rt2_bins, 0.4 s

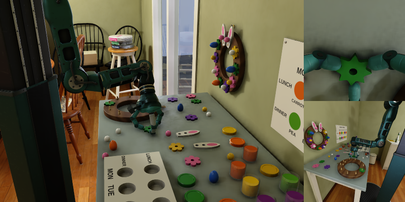R 330 143 -2, 0 1 -100, -60 80 0, 43, tips 0 -29 136, 26 15 136, -26 15 136. Base. Camera 710 -783 521, -34 86 -37, 93 36 -2

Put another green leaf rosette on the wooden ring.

0 128 128 128 128 128 128 210 128 130 127 126 128 127 131 126 127 128 128 128
